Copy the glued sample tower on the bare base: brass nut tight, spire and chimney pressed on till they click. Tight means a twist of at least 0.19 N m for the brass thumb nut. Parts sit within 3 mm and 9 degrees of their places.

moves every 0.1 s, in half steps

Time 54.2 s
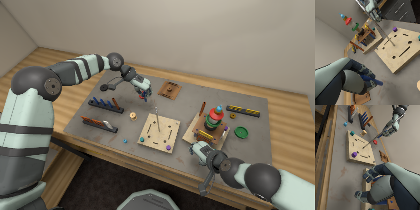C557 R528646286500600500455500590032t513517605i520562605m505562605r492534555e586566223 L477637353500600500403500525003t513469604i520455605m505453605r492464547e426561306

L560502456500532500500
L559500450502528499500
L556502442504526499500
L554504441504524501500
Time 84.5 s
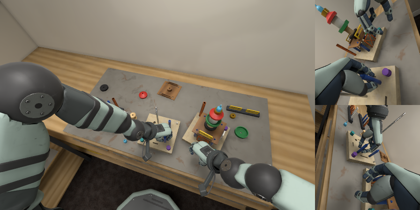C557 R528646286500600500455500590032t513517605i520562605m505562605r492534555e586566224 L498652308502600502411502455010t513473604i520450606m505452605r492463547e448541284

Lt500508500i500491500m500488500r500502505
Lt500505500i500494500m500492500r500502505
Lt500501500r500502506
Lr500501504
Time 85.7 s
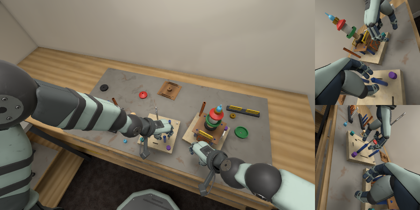C557 R528646286500600500455500590032t513517605i520562605m505562605r492534555e586566224 L497642307502600502411502455024t513479604i520442606m505442605r492466555e445535278

L472440489
L450450491t500502500i500499500m500498500
L427466494t500503500i500498500m500498500
L415480499
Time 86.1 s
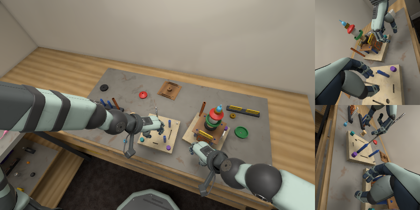C557 R528646286500600500455500590032t513517605i520562605m505562605r492534555e586566224 L486633306502600502411503455028t513481604i520441606m505440605r492466555e434527272

L410486511498492501500
L413486523498482501500
L416488532499478502500
L419490537501476502500
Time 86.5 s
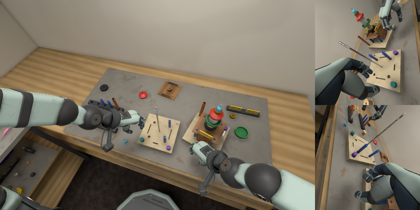C557 R528646286500600500455500590032t513517605i520562605m505562605r492534555e586566224 L468630312501600501417502445030t513482604i520440606m505440605r492466555e419525271

L421488543500476500500
L419484546498476501500
L420486548498476501500
L422490549501476502500
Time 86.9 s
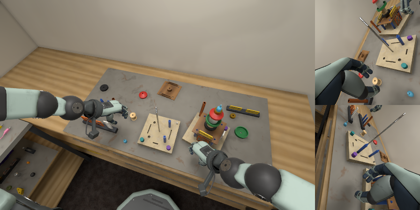C557 R528646286500600500455500590032t513517605i520562605m505562605r492534555e586566224 L452628322501600500428501431030t513482604i520440606m505440605r492466555e409525269

L423494551501476502500
L426498554501476502500
L430502559500476500500
L434504562500474500500
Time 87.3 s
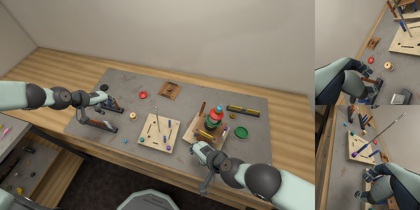C557 R528646286500600500455500590032t513517605i520562605m505562605r492534555e586566224 L437628334501600501441501419030t513482604i520440606m505440605r492466555e402527271

L441508564500474500500
L446512567500476500500
L449516569501476502500
L449518569501474502500
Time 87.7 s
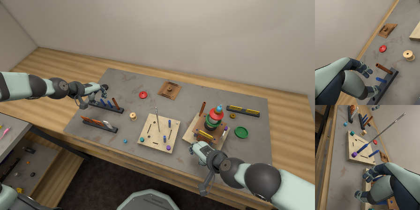C557 R528646286500600500455500590032t513517605i520562605m505562605r492534555e586566224 L426631348500600500456500410030t513482604i520440606m505440605r492466555e401531278

L452522566500476500500
L458530558502478499500
L471540535502486499500
L485546515
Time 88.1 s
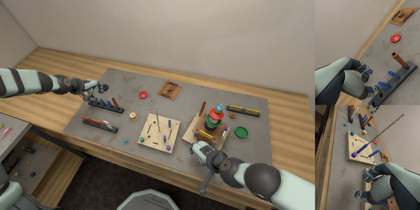C557 R528646287500600500455500590032t513517605i520562605m505562605r492534555e586566224 L418638359500600500468500405030t513482604i520440606m505440605r492466555e400538287

L497546503
L502542499t500499500i500501500m500501500
L502536499
L499534498
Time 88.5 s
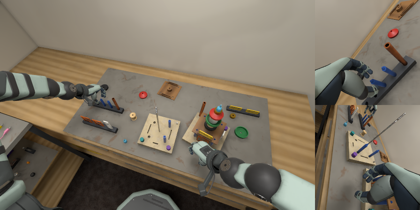C557 R528646286500600500455500590032t513517605i520562605m505562605r492534555e586566224 L418647359500600500468500405028t513481604i520440606m505440605r492466555e400543292

L497534497t500499500
L497532497t500499500i500501500m500501500
L497526497
L499518498
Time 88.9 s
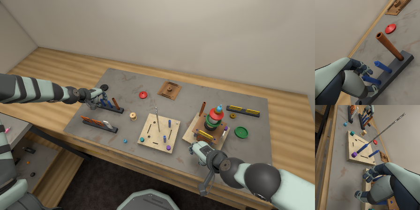C557 R528646286500600500455500590032t513517605i520562605m505562605r492534555e586566224 L418653359500600501468501405027t513481604i520441606m505441605r492466555e400547295

L499510498
hold
hold
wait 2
L502500499
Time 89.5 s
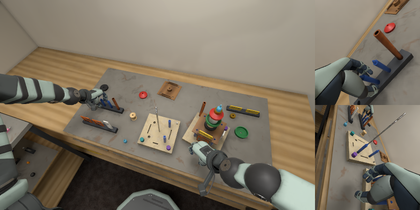C557 R528646286500600500455500590032t513517605i520562605m505562605r492534555e586566224 L418654359500600501468501405026t513480604i520441606m505441605r492466555e400549296

hold
hold
hold
Lt500497500i500504500m500504500
Lt500495500i500506500m500505500
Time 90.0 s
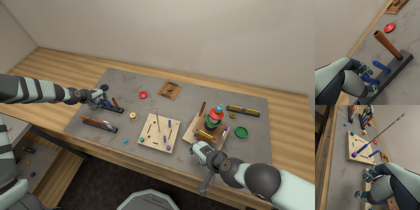C557 R528646286500600500455500590032t513517605i520562605m505562605r492534555e586566224 L418654359500600501468501405023t513479604i520443606m505443605r492466555e400549296

Li500506500m500505500
Lt500496500i500506500m500506500
Lt500496500i500506500m500505500
Lt500496500i500506500m500506500
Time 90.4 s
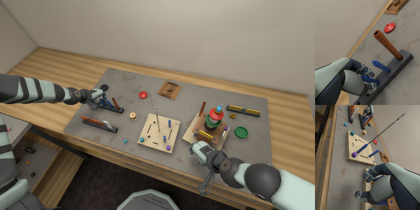C557 R528646286500600500455500590032t513517605i520562605m505562605r492534555e586566224 L418654359500600501468501405011t513474604i520451606m505450606r492466555e400549296

Lt500496500i500507500m500506500
Lt500496500i500507500m500506500
Lt500499500i499503499m500501499
Lt500493498i499503498m500503498r500500499
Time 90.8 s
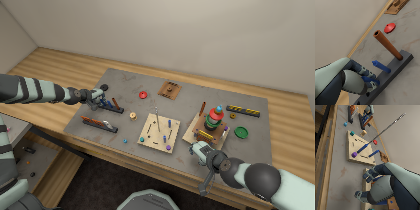C557 R528646286500600500455500590032t513517605i520562605m505562605r492534555e586566224 L418654359500600501468501405006t513473605i520457606m505453606r492466555e400549296

Lt501487496i498503498m500505497r500500497
Lt501488496i499501499m500504498
Li500501499
Li500501499r500500498
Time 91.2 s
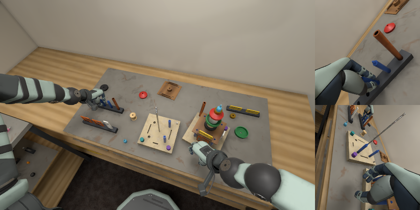C557 R528646286500600500455500590032t513517605i520562605m505562605r492534555e586566224 L418654359500600501468501405004t512472604i519458606m505453605r492466552e400549296

Li500501499r500500498
hold
Li500501499r500500498
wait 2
L501498498t502490497i499500499r500499498
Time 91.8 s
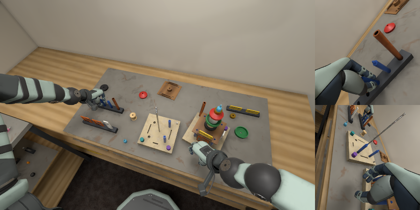C557 R528646286500600500455500590032t513517605i520562605m505562605r492534555e586566224 L418654359500600501468501405004t512472604i520458606m505453605r492466550e400549296

hold
hold
hold
L499492498i500501499r500499499
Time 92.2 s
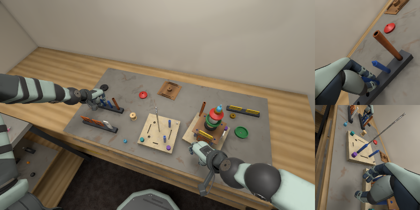C557 R528646286500600500455500590032t513517605i520562605m505562605r492534555e586566224 L418654359500600501468501405004t513472604i519457606m505453605r492465548e400549296

L498486499
L498478499
L499470498
L504456501
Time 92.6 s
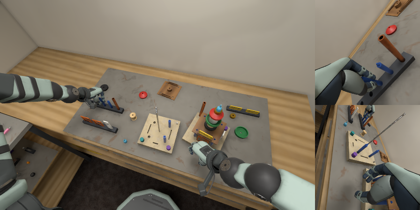C557 R528646286500600500455500590032t513517605i520562605m505562605r492534555e586566224 L418650359500600501468501405004t513472604i519457606m505453605r492464547e400546294

L509444508
L527446528500508500500
L547458547498516501500i500500499r500499500
L562472557499522502500
